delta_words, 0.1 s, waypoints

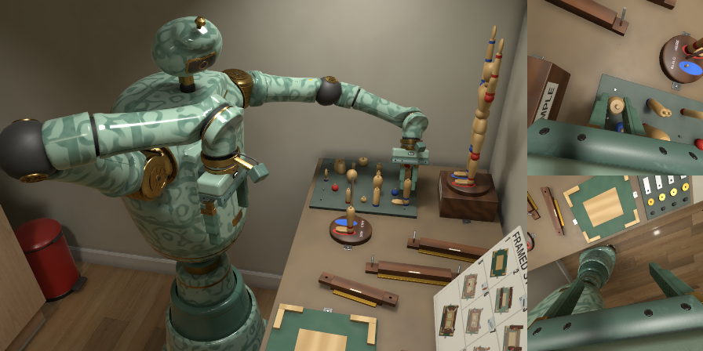R -106 546 702, 0 100 0, -39 0 -92, 110. L 403 867 1231, -11 89 -44, -98 -3 20, 24. Base. Camera 953, -4 54 84, 100 7 0

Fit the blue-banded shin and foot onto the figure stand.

R right 0 ccw 1 L down 11 tipaway 0 close 23 B499500500
